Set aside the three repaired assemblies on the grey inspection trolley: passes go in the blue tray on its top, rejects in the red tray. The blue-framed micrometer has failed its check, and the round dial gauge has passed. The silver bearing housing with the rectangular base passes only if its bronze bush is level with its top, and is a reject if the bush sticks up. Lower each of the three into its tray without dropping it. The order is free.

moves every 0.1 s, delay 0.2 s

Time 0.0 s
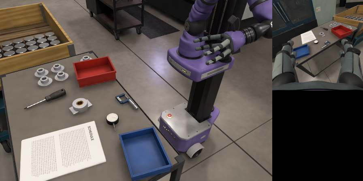C540 R564600429406533493499517598126t518426647i518574647m482574647r482426647e596534498

hold
R490503502501498499500t500506500i500494500m500494500r500506500
R475507505502495496500t500512500i500489500m500489500r500511500
R463511507502492494500t500511500i500489500m500489500r500511500
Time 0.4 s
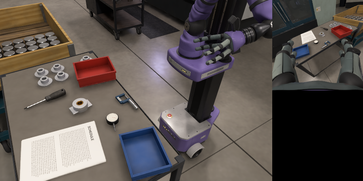C540 R564600429406533492498517599126t518426647i518574647m482574647r482426647e596534498

R457515508503491494500t500509499i500489499m500489499r500511499
R454519508504490493500t500506500i500489500m500489500r500511500
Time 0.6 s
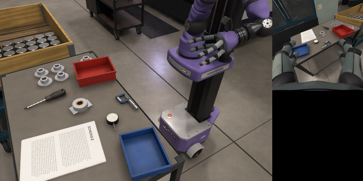C540 R557602430408537489494516599115t518435647i518565647m482565647r482435647e593532500

R453520508504490493500t500505500i500489500m500489500r500511500
R454521509504490493500t500506500i500490500m500490500r500510500
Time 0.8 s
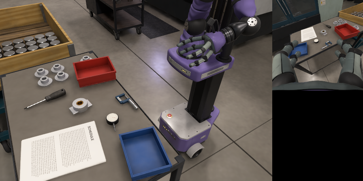C540 R547607432410541483488513598103t518440647i518559647m482559647r482441647e589530505

R456522508504490493500t500507500i500496500m500496500r500504500
R455523508504490494500t500508500i500496500m500496500r500504500
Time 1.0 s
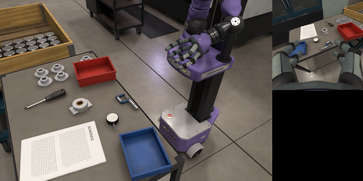C540 R537611434414547478481511598094t518443647i518553647m482553647r482447647e586529510

R456524508504490494500t500499500
R457526507504491494500t500504500i500486499m500486499r500514499
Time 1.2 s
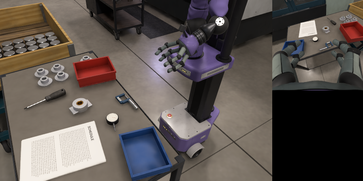C540 R527617435419552473474509596086t518448647i518549647m482549647r482451647e583528513

R457527507504491495500t500499500i500499500m500499500r500501500
R458528507505491495500t500504500i500497500m500497500r500503500
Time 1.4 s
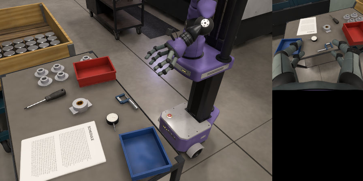C540 R517622437423556469468507594083t518449647i518548647m482548647r482452647e580528513

R459529507505491495500t500503500i500506500m500506500r500494500
R460531506504491496500
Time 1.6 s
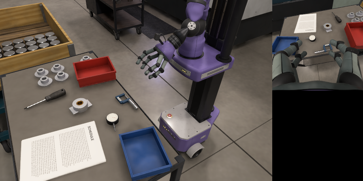C540 R508629438427560466462505592077t518450647i518543647m482543647r482457647e577529511

R461533507504492496500i500503500m500503500r500497500
R464536506504493496500
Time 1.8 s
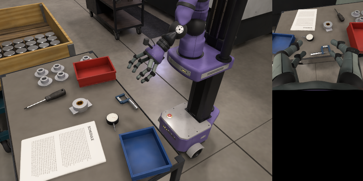C540 R499635440432564464456503590077t518452647i518545647m482545647r482455647e573530506

R467537505504493496500
R474536504503494497500e451518494
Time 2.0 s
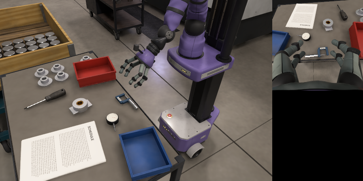C540 R491643441436567463451502587078t518453647i518547647m482547647r482453647e567533501

R482533503502496498500e453518500
R490522502501497499500e468513502
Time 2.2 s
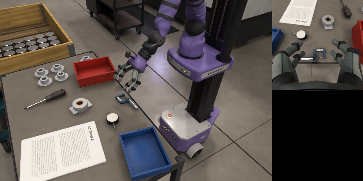C540 R484652442440570462447501585078t518453647i518547647m482547647r482453647e557537497

R497509500
R500501500
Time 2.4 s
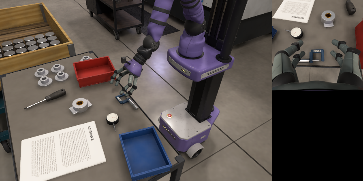C540 R481659443442572461445500583078t518453647i518547647m482547647r482453647e547541497

hold
hold
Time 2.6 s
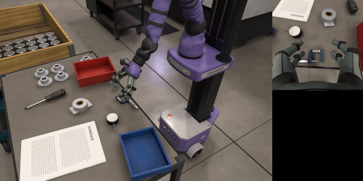C540 R480660443442572461444500583078t518453647i518547647m482547647r482453647e543542497

R502505499
R505513497500501500500e490509495
R505519496e483512495
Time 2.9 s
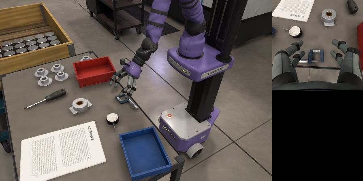C540 R480660443442572461444500583078t518453647i518547647m482547647r482453647e543542497

R502521499e479514497
R501518500e481513497
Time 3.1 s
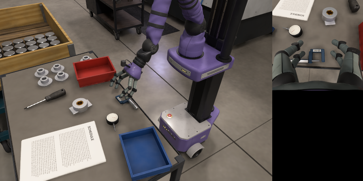C540 R481663442442572461444500583078t518453647i518547647m482547647r482453647e541544496

R500513500e487510497
R500508500
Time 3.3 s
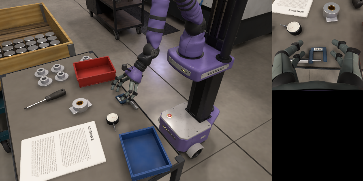C540 R482668442442572461445500583078t518453647i518547647m482547647r482453647e537547496

hold
hold
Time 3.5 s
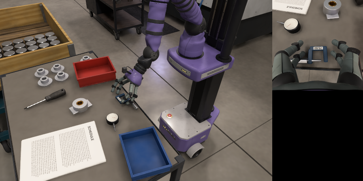C540 R482671442442572461445500583078t518453647i518547647m482547647r482453647e534549495

R501501500t500503500i500497500m500496500r500504500
R501500500t500509500i500491500m500491500r500509500
Rt500512500i500488500m500488500r500512500
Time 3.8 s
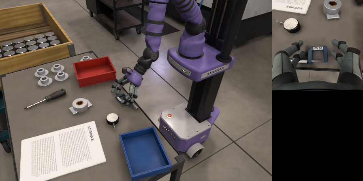C540 R482671442442571461445500583078t518453647i518547647m482547646r482453647e533549495

R500500501t500511500i500488500m500488500r500512500
Rt500512500i500488500m500488500r500512500
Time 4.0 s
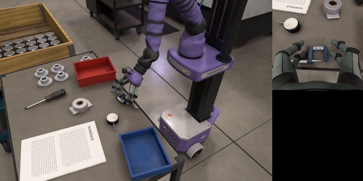C540 R482671442442572461445500583068t518459647i518542647m482543646r482457646e534549495

Rt500502500i500497500m500497500r500503500
R500500500t500507498i500488497m500486497r500515497
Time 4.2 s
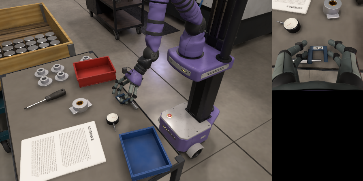C540 R482671442442572461445500583053t518466647i518535647m482537647r482463647e534549495

Rt500514495i500477493m500472493r500528493
Rt500522492i500469488m500463487r500537487
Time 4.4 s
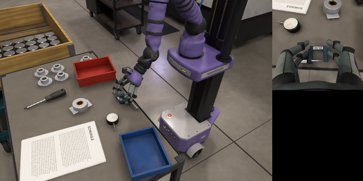C540 R482671442442572461445500583046t518469647i518531647m482537647r482463647e534549495

Rt500516494i500477491m500464488r500537488
Rt500504499i500493498m500469491r500532491
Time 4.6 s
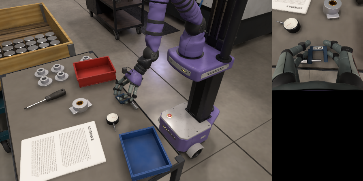C540 R482671442442572461445500583024t518478644i518518643m482535646r482464646e534549495

Rt500484507i500523510m500491501r500510501
Rm500490500r500511500
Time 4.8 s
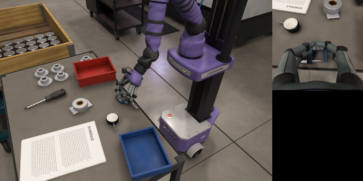C540 R482671442442572461445500583000t518489640i518503637m482535646r482464646e534549495

R500498500m500488500r500513500
R500492500m500485499r500515499
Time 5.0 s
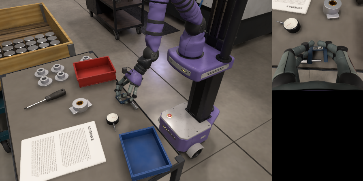C540 R482671442442572461445500583017t518480644i518513643m482536647r482464647e534549495

R499483501500501500500i500503500m500483498r500517498
R497473504500503501500m500482498r500518497
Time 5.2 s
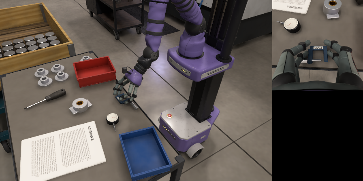C540 R482670442442572461445500583037t518473647i518526647m482536648r482464648e534549495

R496470506500504500500m500480497r500520496
R498481504m500492498r500507498
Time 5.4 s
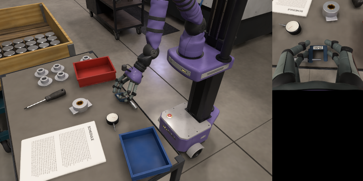C540 R482666442442572462446500584038t518473647i518527647m482535648r482465648e536547496

Rm500504500r500495501
R499500500m500508501r500492501
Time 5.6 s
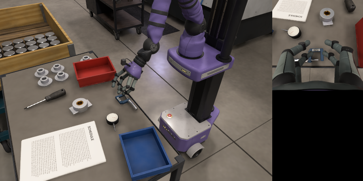C540 R481659444441572464448500585039t518473647i518527647m482519646r482481645e542542499

Rm500507501r500493501
Rt500499500i500501500m500505501r500495501
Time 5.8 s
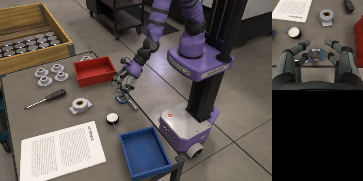C540 R481659444441572464448500585039t518473647i518527647m482522646r482478646e543542499

R500501500t500493500i500507500m500509500r500491500
R501502499t500488500i500512500m500513500r500487500
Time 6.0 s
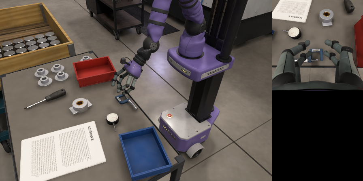C540 R481659444441572464448500585039t518473647i518527647m482526647r482474646e543542499

R501504499t500484500i500517500m500517500r500483500
R501505498t500486500i500514500m500515500r500486500
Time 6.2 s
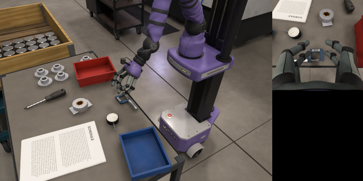C540 R481659444441572464448500585046t518469647i518530647m482530647r482470647e543542499

R500505498500499501500
R501505498
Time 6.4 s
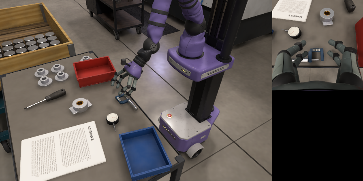C540 R481660443441572464448500585066t518459647i518540647m482540647r482460647e542542499

R501506499i500502500
R501505498r500499500
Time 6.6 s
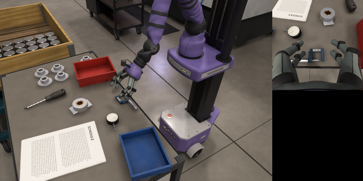C540 R481662443440571463447500585076t518453647i518546647m482546647r482454647e541543498

R501505498500499500500
R501505498
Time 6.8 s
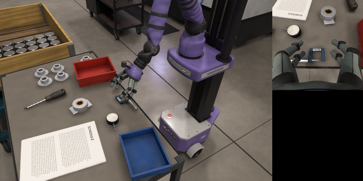C540 R481663442441572463447500585078t518453647i518546647m482547647r482454647e540544497

R501504499
R501502499
